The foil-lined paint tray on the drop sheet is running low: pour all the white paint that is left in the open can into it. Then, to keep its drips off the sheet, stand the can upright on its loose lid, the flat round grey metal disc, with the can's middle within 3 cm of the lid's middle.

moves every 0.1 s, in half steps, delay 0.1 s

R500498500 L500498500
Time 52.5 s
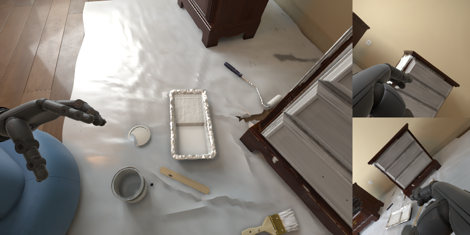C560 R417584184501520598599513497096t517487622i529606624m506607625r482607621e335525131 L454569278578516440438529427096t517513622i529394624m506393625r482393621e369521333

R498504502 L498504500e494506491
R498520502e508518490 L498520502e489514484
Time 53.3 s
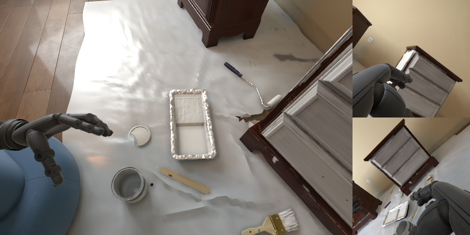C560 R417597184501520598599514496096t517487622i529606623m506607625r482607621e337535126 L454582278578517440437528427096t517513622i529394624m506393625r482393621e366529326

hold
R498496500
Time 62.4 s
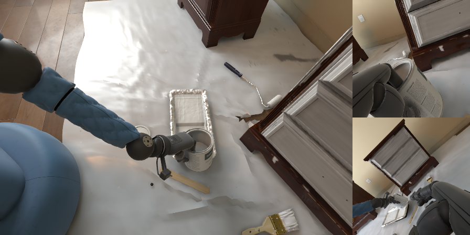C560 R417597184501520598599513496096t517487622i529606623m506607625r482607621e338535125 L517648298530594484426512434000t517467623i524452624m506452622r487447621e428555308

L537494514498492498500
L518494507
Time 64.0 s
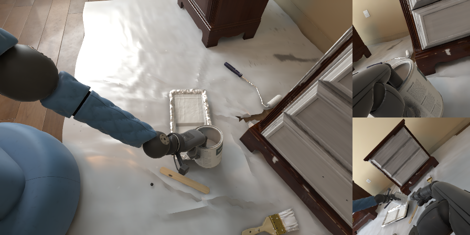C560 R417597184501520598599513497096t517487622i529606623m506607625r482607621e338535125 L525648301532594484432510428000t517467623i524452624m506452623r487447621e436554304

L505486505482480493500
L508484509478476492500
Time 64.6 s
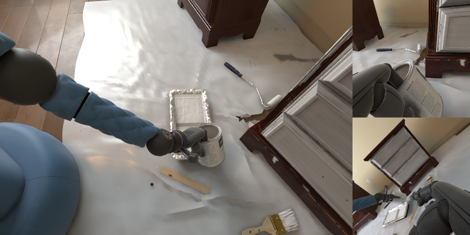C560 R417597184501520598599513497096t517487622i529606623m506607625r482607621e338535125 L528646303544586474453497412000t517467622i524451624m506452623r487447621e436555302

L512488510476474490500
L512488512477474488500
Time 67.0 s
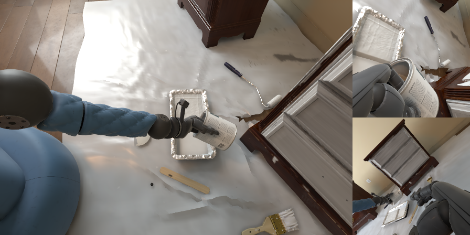C560 R417597184501520598599513497096t517487622i529606624m506607625r482607621e338535125 L536635318594525477501431427000t517467623i524451624m506452622r487449621e437556291

L492480512487490486500e501500482
L492480510487492486500e497500486
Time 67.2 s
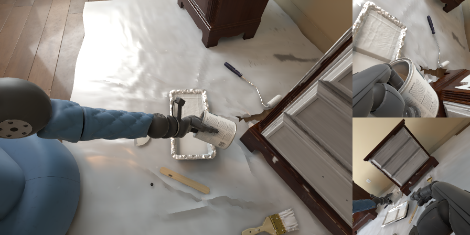C560 R417597184501520598599513497096t517487622i529606623m506607625r482607621e338535125 L535634319596519479499428431000t517467623i524451624m506452622r487449621e438556288

L492480510487492486500
L490480510487492484500
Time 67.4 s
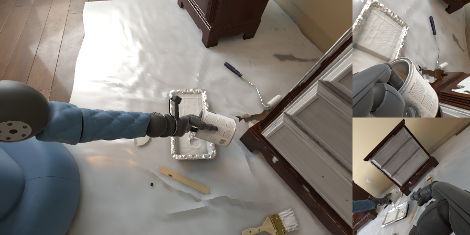C560 R417597184501520598599513496096t517487622i529606623m506607625r482607621e338535125 L535633320597514481498424435000t517467623i524451624m506452622r487449621e437556286

L488480510487494484500
L487480508485494482500
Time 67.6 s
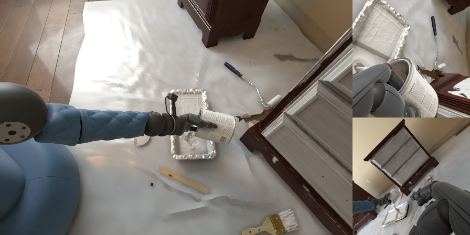C560 R417597184501520598599513497096t517487622i529606623m506607625r482607621e338535125 L534631321598507484496421438000t517467623i524451624m506452622r487449621e436557286

L486480511485494482500
L486476511484494481500
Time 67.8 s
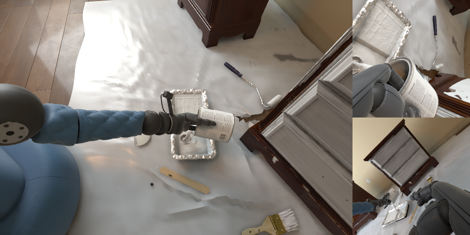C560 R417597184501520598599513497096t517487622i529606623m506607625r482607621e338535125 L532629322599500486492418443000t517467623i524451624m506452622r487449621e435557285

L482474513482492477500
L480474512481494475500
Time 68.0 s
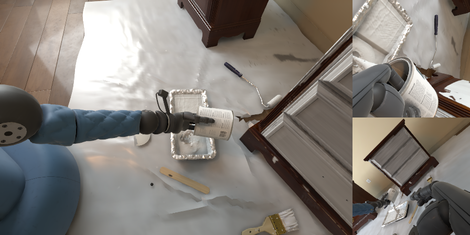C560 R417597184501520598599513497096t517487622i529606623m506607625r482607621e338535125 L531627324599492488487416448000t517467623i524451624m506452622r487449621e434557285

L477474510479496473500t502473489i498522488r500505498
L476472511479496473500
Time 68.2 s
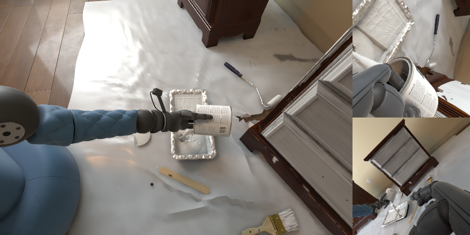C560 R417597184501520598599513497096t517487622i529606623m506607625r482607621e338535125 L529624325598483492481414454000t517467623i524451624m506452622r487449621e433557285

L476472511481496473500
L477470510483498473500
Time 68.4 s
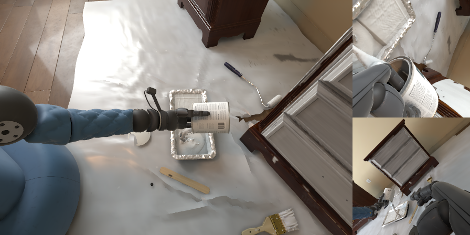C560 R417597184501520598599513497096t517487622i529606624m506607625r482607621e338535125 L526621326596472495473412460000t517467623i524452624m506453622r487449621e431558286

L477472510483500473500
L479476508484500477500
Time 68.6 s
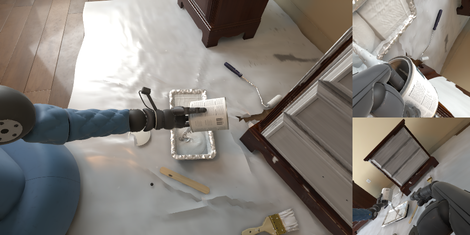C560 R417597184501520598599513497096t517487622i529606624m506607625r482607621e338535125 L524618327593462499464413466000t517468623i524452624m506453622r487449621e430558286

L483480505486500480500
L486484503491500483500
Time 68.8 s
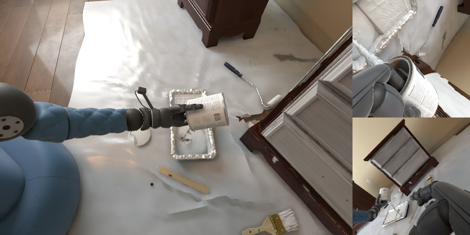C560 R417597184501520598599513497096t517487622i529606623m506607625r482607621e338535125 L521616329589454501456415472000t517468623i524452624m506453622r487449621e430558287

L490486502494500489500
L494490501497502494500t503472488i498521489m500501500
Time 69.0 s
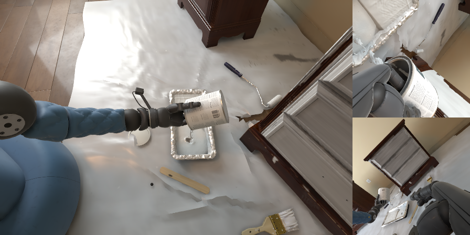C560 R417597184501520598599513497096t517487622i529606623m506607625r482607621e338535125 L520614329586449503451417475000t517468623i524452624m506453622r487449621e430558288

hold
L500496500500500498500
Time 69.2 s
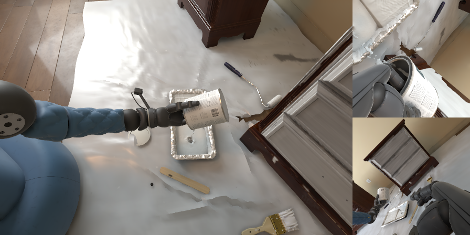C560 R417597184501520598599513497096t517487622i529606623m506607625r482607621e338535125 L519613329585447503449417476000t517468623i524452624m506453622r487449621e430558289

hold
hold
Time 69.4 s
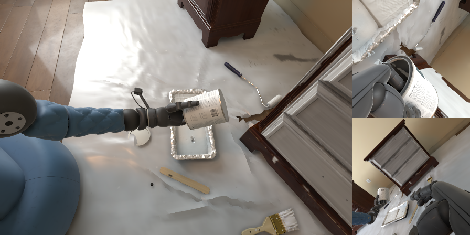C560 R417597184501520598599513497096t517487622i529606624m506607625r482607621e338535125 L519613329584447503449417476000t517468623i524452624m506453623r487449621e430558289

hold
hold
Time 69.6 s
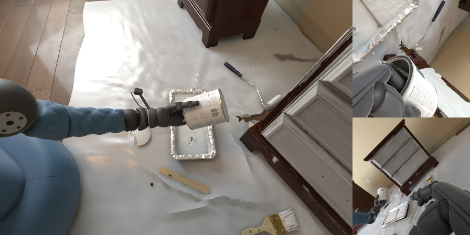C560 R417597184501520598599513497096t517487622i529606623m506607625r482607621e338535125 L519613329584446504449418476000t517468623i524452624m506453623r487449621e430558289

hold
hold
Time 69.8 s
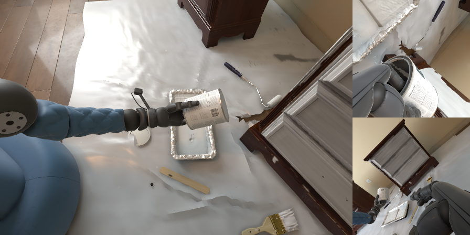C560 R417597184501520598599513497096t517487622i529606624m506607625r482607621e338535125 L519613329584446503449418476000t517468623i524452624m506453623r487449621e430558289

hold
hold
